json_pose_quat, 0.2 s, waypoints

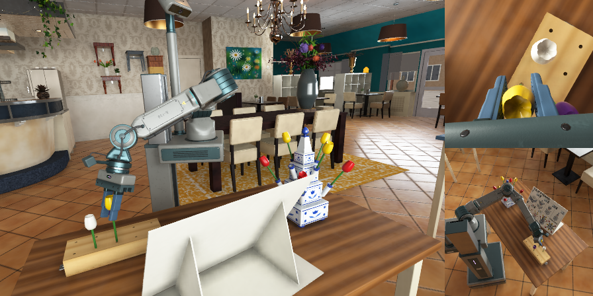R -155 -585 146, -20 -32 -93, -86 51 1, 28. Base. Camera 184 -1215 487, -2 97 -24, 100 1 -4
{"arm": {"position": [-0.155, -0.585, 0.146], "rotation": [0.167, 0.485, -0.853, 0.090], "gripper": 0.028}, "base": [0.000, 0.000, 0.000]}

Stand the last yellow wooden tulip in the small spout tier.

{"arm": {"position": [-0.129, -0.578, 0.189], "rotation": [0.164, 0.511, -0.838, 0.095], "gripper": 0.020}}
